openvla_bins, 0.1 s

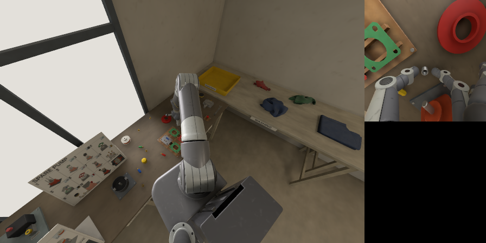R -48 4 1196, -2 56 83, -21 -81 55, 30, tips 0 -28 176, 30 124 157, 0 26 179, -30 125 157. Base. Camera 1785, 0 -60 -80

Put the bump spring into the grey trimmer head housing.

128 128 128 128 128 128 48 128 130 128 128 128 128 128 126 128 128 128 128 128 128 128
